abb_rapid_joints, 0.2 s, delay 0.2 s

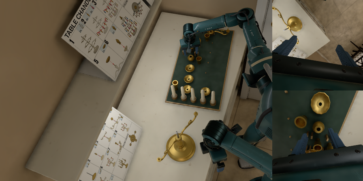R joints 100 104 -115 86 -91 75 -101, 267 -637 85, 0 1 -100, 99 -11 0, 58. L joints 153 22 -121 79 -35 102 -133, 398 122 520, 0 0 -100, 0 100 0, 110. Torso joints 436. Base. Camera 525 443 1626, 7 -52 -85, -95 22 -21
T_ROB_R: MoveAbsJ [99.6,103.7,-114.8,86.1,-90.8,74.7,-101.0], vmax, fine, tool0;
T_ROB_R: g_MoveTo 57.8;
T_ROB_L: MoveAbsJ [153.2,21.5,-120.8,79.2,-34.6,101.8,-132.9], vmax, fine, tool0;
T_ROB_L: g_MoveTo 110.0;
Set_torso [436.5];
Set_base [0.0,0.0,0.0];

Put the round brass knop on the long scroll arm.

T_ROB_R: MoveAbsJ [102.9,102.8,-120.6,85.1,-91.5,71.8,-100.5], vmax, fine, tool0;
T_ROB_L: MoveAbsJ [153.1,21.5,-120.8,79.2,-34.6,101.7,-132.9], vmax, fine, tool0;
Set_base [-0.1,0.0,0.0];
